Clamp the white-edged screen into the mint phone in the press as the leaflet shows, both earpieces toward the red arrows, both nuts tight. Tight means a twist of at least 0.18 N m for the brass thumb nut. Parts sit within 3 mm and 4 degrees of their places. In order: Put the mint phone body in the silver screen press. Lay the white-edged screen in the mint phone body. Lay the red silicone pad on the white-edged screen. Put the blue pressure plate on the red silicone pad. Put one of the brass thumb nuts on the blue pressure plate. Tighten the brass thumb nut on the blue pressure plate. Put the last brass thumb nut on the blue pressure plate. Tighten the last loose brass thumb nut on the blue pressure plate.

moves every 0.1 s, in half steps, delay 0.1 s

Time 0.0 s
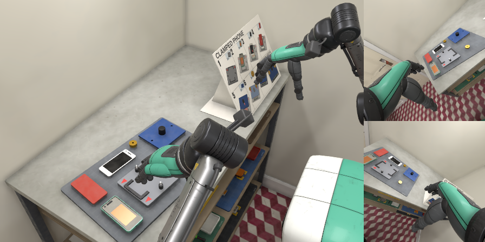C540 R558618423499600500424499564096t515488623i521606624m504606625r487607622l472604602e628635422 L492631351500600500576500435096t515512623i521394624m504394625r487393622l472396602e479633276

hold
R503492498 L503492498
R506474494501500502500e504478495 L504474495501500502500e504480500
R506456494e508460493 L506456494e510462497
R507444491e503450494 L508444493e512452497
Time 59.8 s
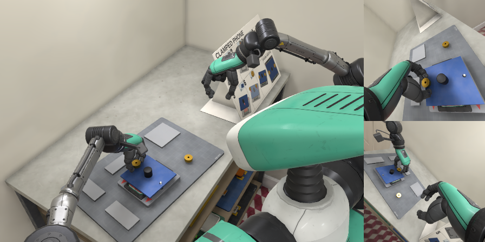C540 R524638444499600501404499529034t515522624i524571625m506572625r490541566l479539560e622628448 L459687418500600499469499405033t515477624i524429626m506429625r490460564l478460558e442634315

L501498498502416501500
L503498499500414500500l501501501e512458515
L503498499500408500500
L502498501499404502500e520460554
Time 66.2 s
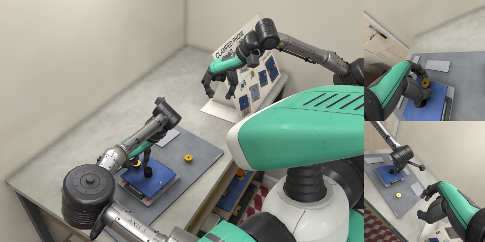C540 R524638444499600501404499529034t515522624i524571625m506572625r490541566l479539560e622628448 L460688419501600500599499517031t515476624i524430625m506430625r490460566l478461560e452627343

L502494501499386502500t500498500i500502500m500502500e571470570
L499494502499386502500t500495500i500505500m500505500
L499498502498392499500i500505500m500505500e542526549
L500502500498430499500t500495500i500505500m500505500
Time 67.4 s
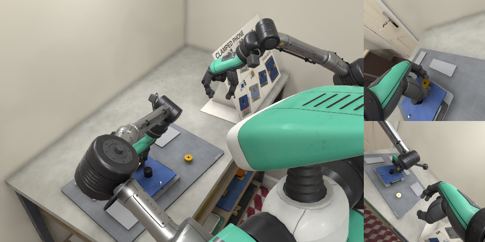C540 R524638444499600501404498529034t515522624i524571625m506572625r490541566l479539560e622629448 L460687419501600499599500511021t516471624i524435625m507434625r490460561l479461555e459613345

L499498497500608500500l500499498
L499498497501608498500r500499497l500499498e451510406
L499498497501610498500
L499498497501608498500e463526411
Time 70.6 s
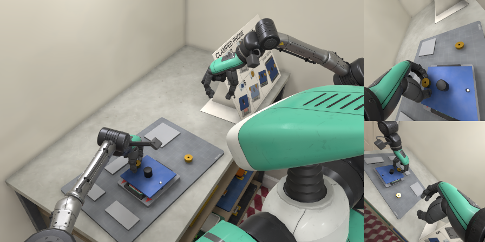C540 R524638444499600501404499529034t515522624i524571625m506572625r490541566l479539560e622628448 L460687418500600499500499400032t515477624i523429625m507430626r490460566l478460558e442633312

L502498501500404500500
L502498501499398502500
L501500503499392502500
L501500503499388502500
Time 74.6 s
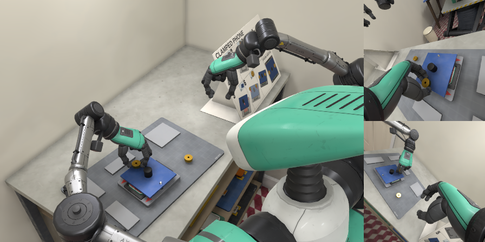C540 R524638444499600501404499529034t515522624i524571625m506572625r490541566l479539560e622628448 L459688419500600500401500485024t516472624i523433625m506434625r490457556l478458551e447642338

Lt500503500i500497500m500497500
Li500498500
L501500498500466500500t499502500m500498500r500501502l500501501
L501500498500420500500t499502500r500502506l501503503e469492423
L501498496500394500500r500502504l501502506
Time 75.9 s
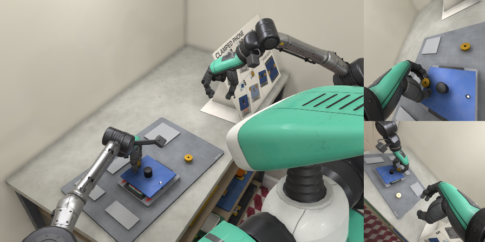C540 R524638444499600501404499529034t515522624i524571625m506572625r490541566l479539560e622629448 L460687418500600499511499401031t515476624i523430625m506430625r490460566l478460558e442631312

L502500501499394502500l501501501
L501498503499390502500
L502498501499386502500e534478598
L502500501498386503500e543474599
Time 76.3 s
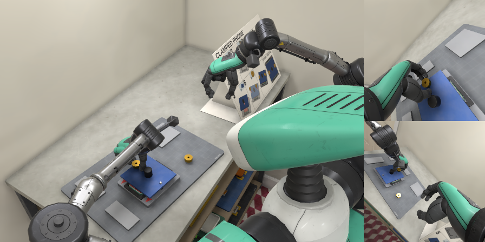C540 R524638444499600501404499529034t515522624i524571625m506572625r490541566l479539560e622628448 L460687418501600499577498437031t515476624i523430625m506430625r490460566l479461560e444629325

L502498501498386503500
L502500501497388501500e554490593
L502502501497388501500t500496500i500504500m500505500e568462583
L502498501497386501500e573460574
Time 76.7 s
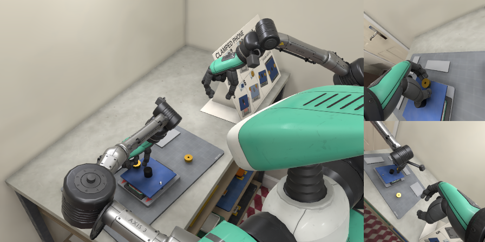C540 R524638444499600501404499529034t515522624i524571625m506572625r490541566l479539560e622628448 L460688419501600500599499516031t515476624i523430625m506430625r490460566l479461560e454625345

L502494501499412502500t500496500i500504500m500505500
L503496499499458502500t500496500i500504500
L501500498498512499500t500499500i500501500m500503499e501490496
L501500498498564499500t500495499i500501500m500504498r500500498l500499498
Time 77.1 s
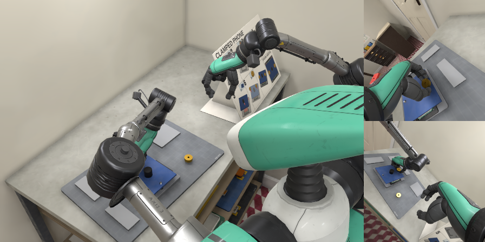C540 R524638444499600501404499529034t515522624i524571625m506572625r490541566l479539560e622628448 L460687419500600500572500569023t515472624i524434625m506434626r490460566l479461560e463621356

L501500498500596500500t500494498i500502499m500504498r500500497l501500497
L501500498500606500500t500493498l501500497
L499500497498606499500t500493498i499503499m500504499r500500497l501500497
L499498497498604499500t500492498r500500497
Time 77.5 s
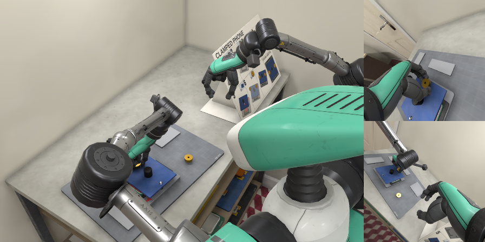C540 R524638444499600501404498529034t515522624i524571625m506572625r490541566l479539560e622629448 L460688419500600499600500506021t516471624i524434625m506435625r490460563l479461557e455616342

L499498497501604498500i499504499m500505498r500500497l500500498e455506411
L499498497501604498500t499490498i500505499m500506498r500500497l500500498
L499498497501606498500l500500498e465520410
L499500497501606498500t498491498r500499497l500499498
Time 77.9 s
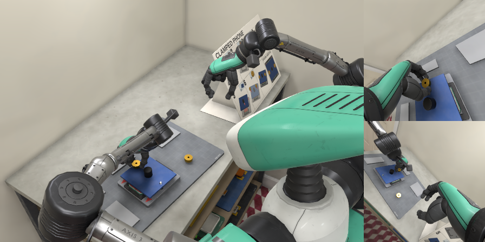C540 R524638444499600501404499529034t515522624i524571625m506572625r490541566l479539560e622629448 L460688418500600498575499433021t517470624i524435625m506435625r490460560l479461554e447619323

L499500497501600498500e479528434
L498500499501592498500
L500500500501586498500r499499499l500499499
L498500499499584497500
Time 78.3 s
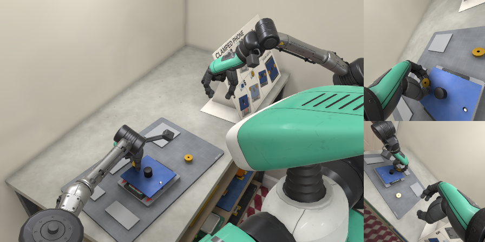C540 R523637444499600501404498529034t515522624i524571625m506572625r490541566l479539560e622628448 L460687418499600499519499402021t517470624i524434625m506435625r490459557l479460552e444623314

L497500501499584497500e490552508
L497500501501564496500t495491497i499504499m501506498r500499499l500499499e491556513
L500500500502532497500t495493498i499504499m501504499
Lt495492498r500499499
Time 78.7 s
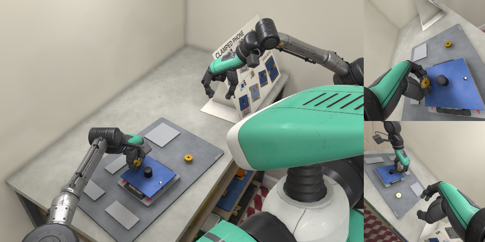C540 R524638444499600501404499529034t515522624i524571625m506572625r490541566l479539560e622628448 L459687418499600499464499407020t518470624i524435625m505436625r490458557l478459551e442633314

Lt495491497i499505499
hold
Lt496483494i499509497m500507497r500500501l500500501
L501500498t497475491i498513496m500511495
Lt497475490r500499500
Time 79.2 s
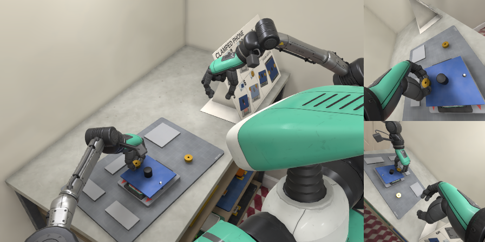C540 R524638444499600501404499529034t515522624i524571625m506572625r490541566l479539560e622628448 L459688418500600500461500408019t518470624i524435625m506436625r490458556l478458551e442635314

Ll501500500
L501498498497512501500
L501498498497532501500t496476491i499513496
L500498500500546500500
L501498498501552498500
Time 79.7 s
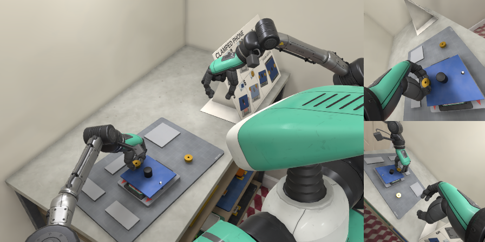C540 R524638444499600501404499529034t515522624i524571625m506572625r490541566l479539560e622628448 L459688418500600499451499413019t518469624i524435625m506436625r490457556l478458551e442636316

L503498499500552500500e506510538
L503498499500552500500
L503498499500540500500
L501498498500520500500t494476491l500500499
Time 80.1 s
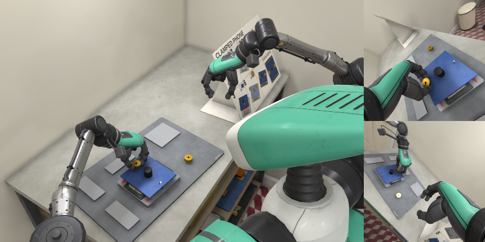C540 R523638444499600501404499529034t515522624i524571625m506572625r490541566l479539560e622628448 L459688419500600500423500436019t519469624i524435625m505437625r490457556l478458551e443639323

L502498497
Lt491476490i498514495
hold
L501498498500500500500
hold
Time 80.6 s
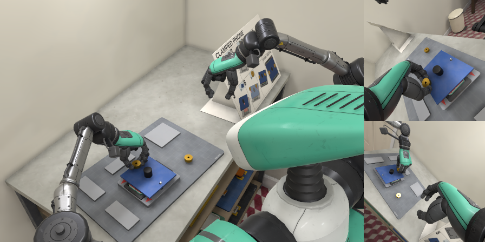C540 R524638444499600501404499529034t515522624i524571625m506572625r490541566l479539560e622628448 L459688419500600500418500443018t520469624i524435625m505437625r490457556l478458551e443640325

hold
Lt490476490m501510496
L501498498500500500500
hold
hold
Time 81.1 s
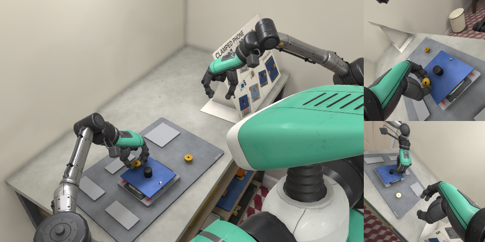C540 R524638444499600501404499529034t515522624i524571625m506572625r490541566l479539560e622628448 L459688419500600500419500442019t519469624i524435625m506437625r490457556l478458551e443640325

Lt489476490
Lt493483494i498510497m500507497
L501498498500504500500t497495498i499503499m500502499
L501498498497506501500t500501500i500499500m500499500
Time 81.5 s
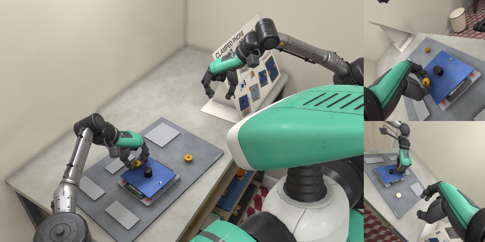C540 R524638444499600501404499529034t515522624i524571625m506572625r490541566l479539560e622628448 L459688419500600500419500442019t519470624i524434625m505437625r490457556l478458551e443640325

Lt500501500i500499500m500499500
L502500497t499502500i500499500m500498500
Lt499502500i500498500m500498500
Lt499503500i500496500m500497500
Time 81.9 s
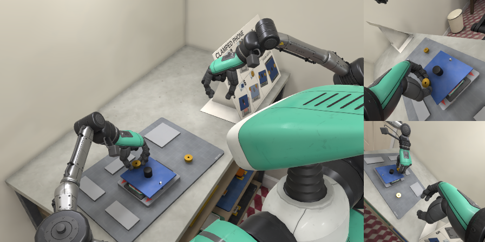C540 R524638444499600501404499529034t515522624i524571625m506572625r490541566l479539560e622628448 L459688418500600499417499444024t519472624i524432625m505434625r490457556l478458551e443639326

Li500498500m501497500
Li501500500
L500496500t499502500i500501500m500498500r500501502l500501501
L501486498t498502500m500499500r500502506l501502505
L503472499t497501500i499500500r500501504l500502504
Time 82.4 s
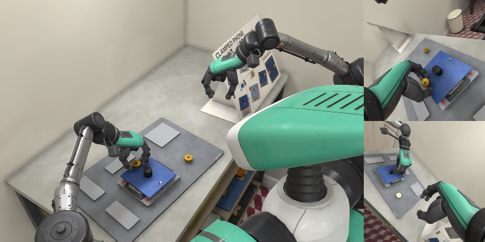C540 R524638444499600501404499529034t515522624i524571625m506572625r490541566l479539560e622628448 L459688418500600499417499444029t519475624i525430625m506431625r490457557l478458551e443640326

L503452499502498501500r500503504l501502504
L509440504500492500500t498503501i500497500m500497500r500502504l500501504
L536448511500472500500
L561470520500450500500l500500503e500464481
